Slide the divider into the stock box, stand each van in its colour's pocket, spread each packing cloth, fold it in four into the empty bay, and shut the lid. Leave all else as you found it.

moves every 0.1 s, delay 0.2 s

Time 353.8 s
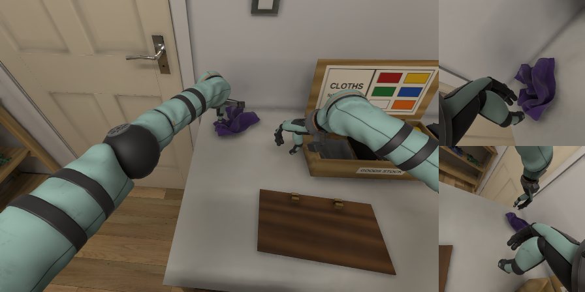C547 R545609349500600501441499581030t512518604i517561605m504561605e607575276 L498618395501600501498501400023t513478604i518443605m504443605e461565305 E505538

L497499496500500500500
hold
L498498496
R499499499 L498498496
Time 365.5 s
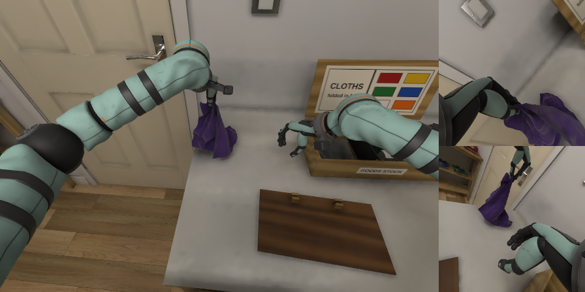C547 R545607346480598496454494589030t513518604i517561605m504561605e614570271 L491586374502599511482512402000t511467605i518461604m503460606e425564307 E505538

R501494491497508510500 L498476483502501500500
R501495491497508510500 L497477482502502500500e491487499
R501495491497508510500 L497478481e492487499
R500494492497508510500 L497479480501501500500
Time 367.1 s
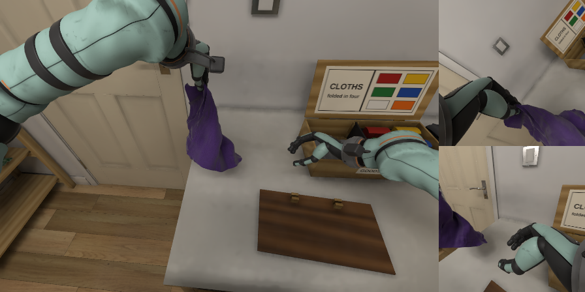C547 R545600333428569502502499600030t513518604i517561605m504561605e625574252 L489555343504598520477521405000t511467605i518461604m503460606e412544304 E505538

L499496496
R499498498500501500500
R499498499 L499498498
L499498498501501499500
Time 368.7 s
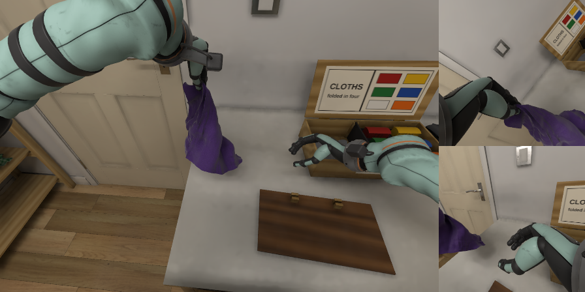C547 R545600332426567504505500600030t513518604i517561605m504561605e625574251 L489553340505598520477521405000t511467605i518461604m503460606e412542304 E505538

hold
hold
hold
hold
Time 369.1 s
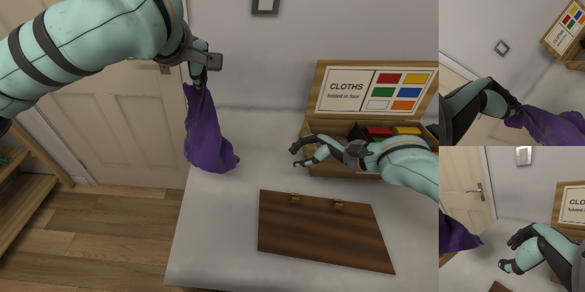C547 R545600332426567504505500600030t513518604i517561605m504561605e625574251 L489553340505598520477521405000t511467605i518461604m503460606e412542304 E505538

hold
hold
hold
hold
hold
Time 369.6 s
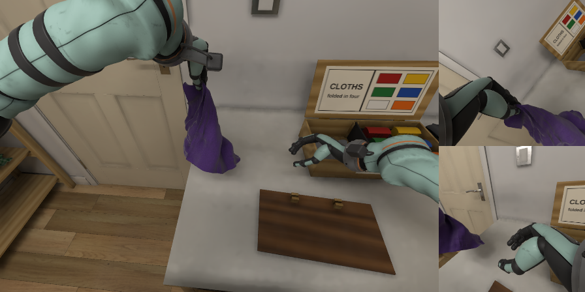C547 R545600332426567504505500600030t513518604i517561605m504561605e625574251 L489553340505598520477521405000t511467605i518461604m503460606e412542304 E505538

hold
hold
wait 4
R498498498501502501500t500498500i500502500m500502500 L500498499500497500500
R496498497502504503500t500492500i500508500m500508500 L501498500500494500500
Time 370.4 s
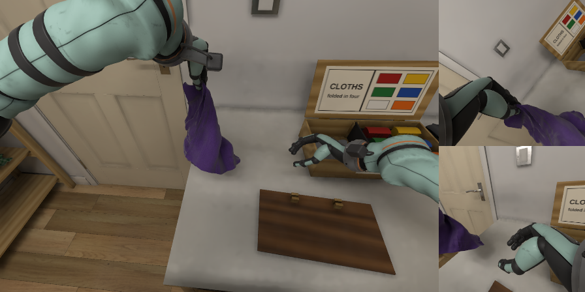C547 R545600332426567504505500600030t513518604i517561605m504561605e625574251 L489553340505598520477521405000t511467605i518461604m503460606e412542304 E505538

R494497495503506504500t500490500i500509500m500510500 L502498501501491500500
R492497494503508505500 L503498501501489500500
R491496494504510506500 L504499501500487500500
R491496494505511506500 L504499502500486500500
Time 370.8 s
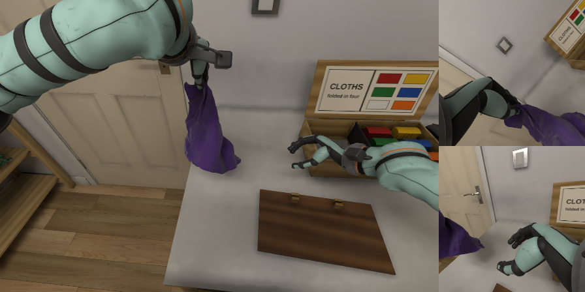C547 R544599332424564510511498599042t512512604i517567605m504567605e625578249 L489553341503598521485521403000t511467605i518461604m503460606e414539304 E505538

R491497493505511506500 L504498502500486500500
R490497493504510506500 L504498502500486500500
R490496494504510506500 L503498502500485500500
R490496494505511506500 L504499501500485500500e518485500
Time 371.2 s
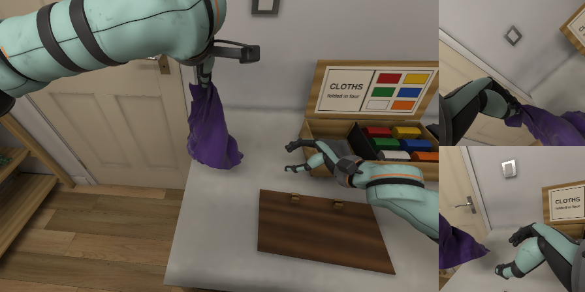C547 R540598330421556526527493596050t512508604i517570605m504571605e620591245 L491553342499598521505521402000t511466605i518461604m503460606e420532305 E505538

R490497494505511506500 L504499501500486500500e518487500
R490497494505510506500 L504498502500486500500
R490497494504510506500 L504498502500486500500
R490497494504511506500 L504499502500486500500e522477493
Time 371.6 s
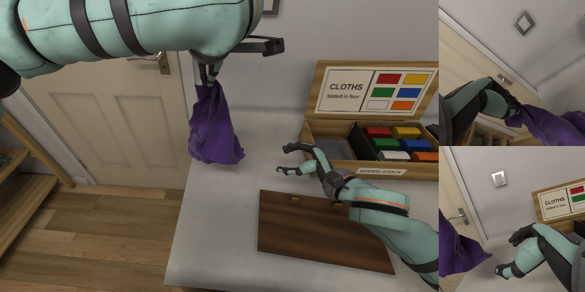C547 R536597328422544544545490589050t512508604i517570605m504571605e606610239 L493554344493598519530521407000t511466605i518461604m503460606e430522304 E505538

R490496494505511506500 L504498502501486500500e521476491
R490496494505511506500 L503497502501485500500e522480491
R490497494504510506500 L504498502500485500500e525481490
R490497494504510506500 L504499502500486500500e526484490
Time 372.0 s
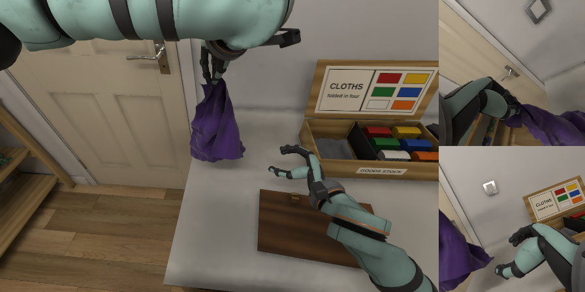C547 R532595326426535558558489581050t512508604i517570605m504571605e595619234 L495553345489598518547521414000t511466605i518461605m503461606e437514302 E505538

R489496494505511506500 L504498502501486499500e526485489
R489497494505511506500 L504498502500486499500m501510494e528488489
R490497495504510506500e468508489 L504498502500486500500e528493490
R490497495504510506500e475505494 L504499503500486500500e529497491
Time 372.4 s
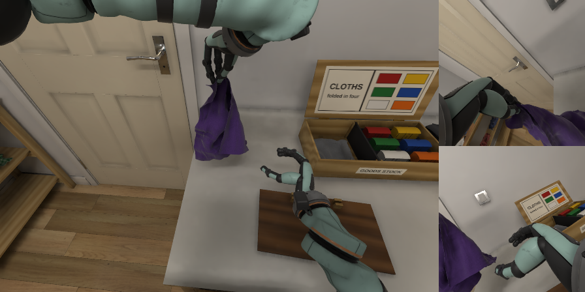C547 R528594325434524571571491569050t512508604i517570605m504571605e578627228 L497553347486598516565521427000t511466605i518461605m503461605e449506297 E505538

R490497495505511506500e479503496 L504499503500486500500e529499490
R490496495505511505500e476502495 L504499503500486500500e529502491
R490496495504510505500e474502494 L503498502501487500500
R490497495504509505500 L503498501501488500500
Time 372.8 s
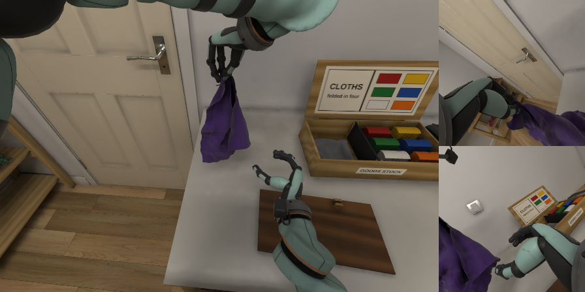C547 R525593323445513583583494556050t512508604i517570605m504571605e566629224 L499553348483598511580520443000t512466605i518460605m504461605e462503292 E505538

R491498495504508505500 L502499501500489500500
R493497496503507504500 L502498501500491500500
R495497497502505503500e489499500 L501498500501495500500
R496498497502504502500e496500504 L500499499
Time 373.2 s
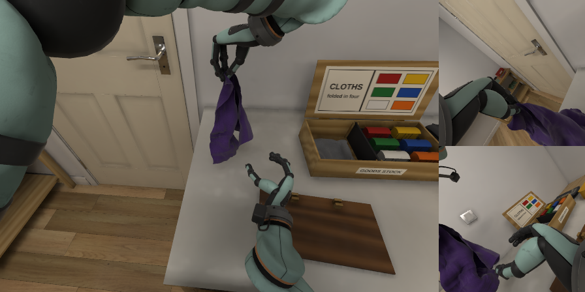C547 R521592321457504590590497543050t512508604i517570605m504571605e555630221 L501553350481598508589520460000t512466605i518460605m504462605e472507290 E505538

R496498498501503502500e500500506 L500499499500499500500
Re502500506 L499498499500499500500
L499498499
R499499499501500500500
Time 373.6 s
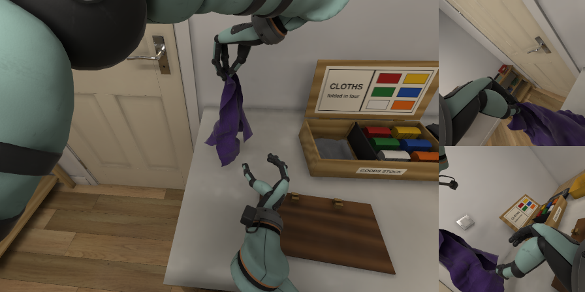C547 R519591321463500593593500537050t512508604i517570605m504571605e552629222 L501553350481598507591521464000t512466605i518460605m504462605e475509290 E505538

hold
hold
hold
L499499499500499500500
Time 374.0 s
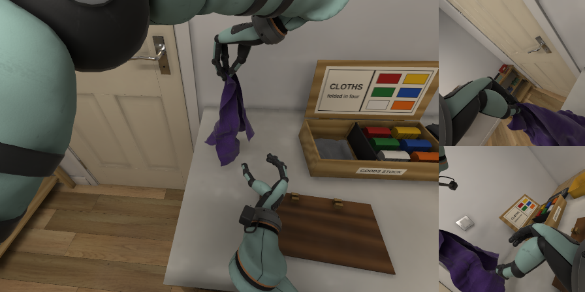C547 R519591321463499593593500537050t512508604i517570605m504571605e552629222 L501553350481598507591521465000t512466605i518460605m504462605e475509290 E505538

hold
hold
hold
hold
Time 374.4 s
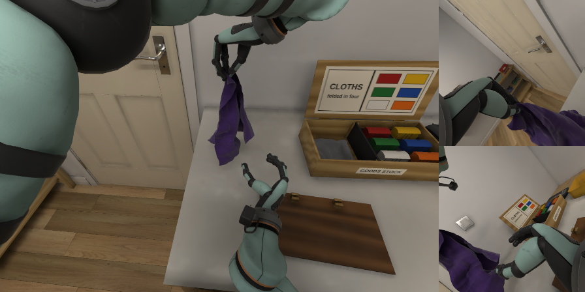C547 R519591321463499593593500537050t512508604i517570605m504571605e552629222 L501553350480598507592521465000t512466605i518460605m504462605e475509290 E505538

hold
hold
hold
hold
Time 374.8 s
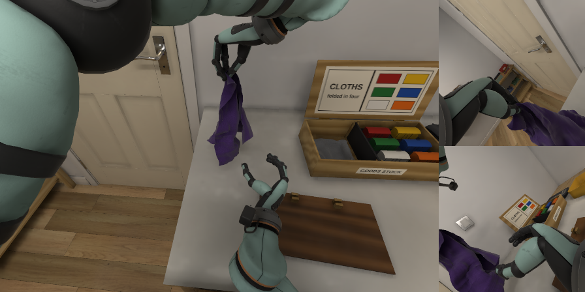C547 R519591321463499593593500537050t512508604i517570605m504571605e552629222 L501553350480598507591521465000t512466605i518460605m504462605e475509290 E505538

hold
hold
hold
hold
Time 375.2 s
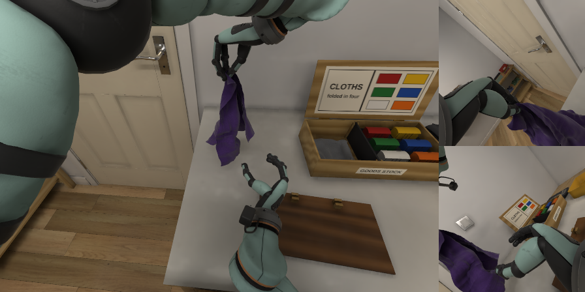C547 R519591321463499593593500537050t512508604i517570605m504571605e552629222 L501553350480598507591521465000t512466605i518460605m504462605e475509290 E505538

hold
hold
R499498505t500503500i500498500m500499500
R498498512500501500500t500507500i500495500m500493500e499499517
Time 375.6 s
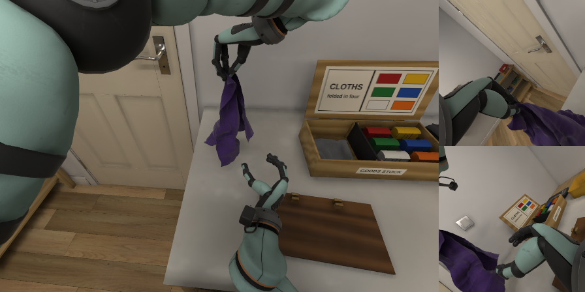C547 R519591321463499593593500537050t512508604i517570605m504571605e552629222 L501553350480598507591521465000t512466605i518460605m504462605e475509290 E505538

R497499516499502500500m500490500e502499524
R497499517499502499500t500505500i500495500m500495500e500498523
R496499517t500504500i500495500m500495500e500497521
R496499517500501500500t500504500i500495500e499496520
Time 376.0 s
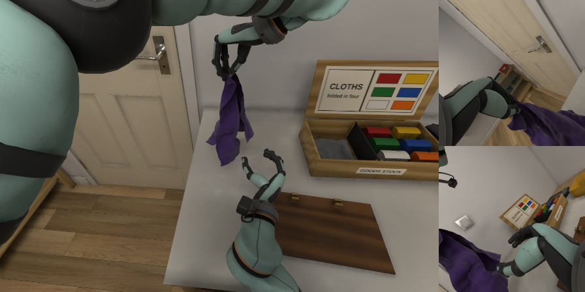C547 R518591327465500594594500535039t512513604i517566605m504564605e552629231 L501553350480598507591521465000t512466605i518460605m504462605e475509290 E505538

R498498516t500502500i500499500m500499500e501496520
R498498515500501500500t501511498i500494499m500496499e501496518
R498499513t500501500i501500500m500499500
R499498511t501509498i500494499m500496499
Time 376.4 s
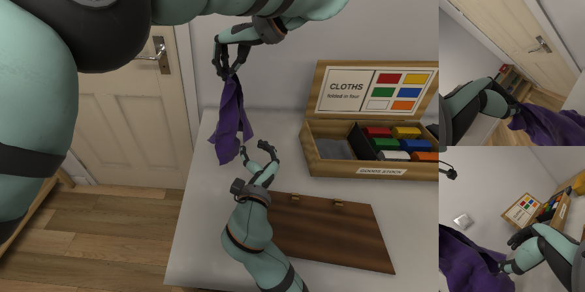C547 R517591334466500594594500534032t513517604i517561605m504561605e552628237 L501553350480598507591521465000t512466605i518460605m504462605e475509290 E505538

R499498508t500496501i500502501m500501501
R499498506
R499499504
R499499502
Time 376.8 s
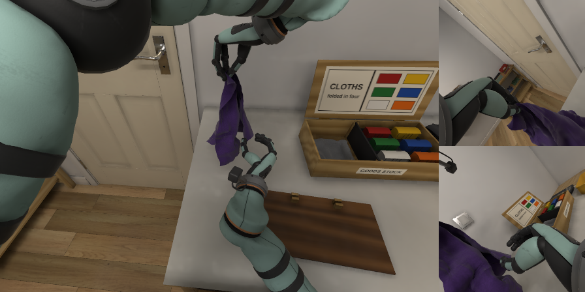C547 R517591339467500594594500533022t513523603i518558605m504559605e552626242 L501553350480598507591521465000t512466605i518460605m504462605e475509290 E505538

hold
hold
hold
hold
